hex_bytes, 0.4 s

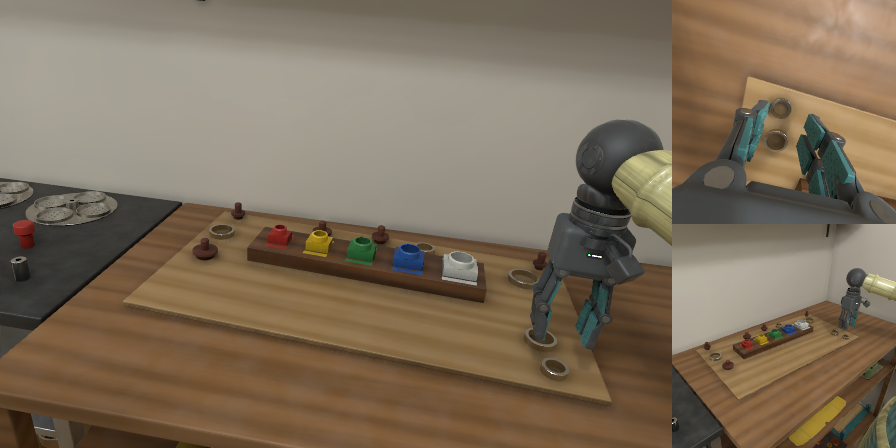R 334 370 533, 0 100 0, -97 0 22, 48. Base. Camera 461, 3 42 91, 100 -7 0

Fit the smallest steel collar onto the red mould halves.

8267C88877F17F97FF91D800800800
